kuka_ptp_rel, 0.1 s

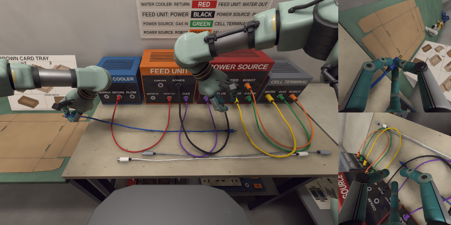R joints 118 15 -120 96 151 -133 28, 493 -205 195, 1 -65 -76, 0 76 -65, 28, tips 0 -22 146, 19 11 147, -19 11 147. L joints 105 40 -120 99 125 -136 17, 510 403 114, 0 71 -70, 1 70 71, 9, tips 0 10 145, 13 -6 146, -13 -6 146. Torso joints 341. Base. Head 0 45. Camera 108 1 528, 71 0 -71, 0 -100 0

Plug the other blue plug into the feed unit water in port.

R: PTP_REL {A1 0.40, A2 -1.20, A3 -0.06, A4 -0.63, A5 0.89, A6 0.17, A7 0.08}
R: GRIP(28.7)
L: PTP_REL {A1 -0.48, A2 2.43, A3 1.14, A4 -0.60, A5 -2.61, A6 0.22, A7 -2.92}
L: GRIP(0.0)
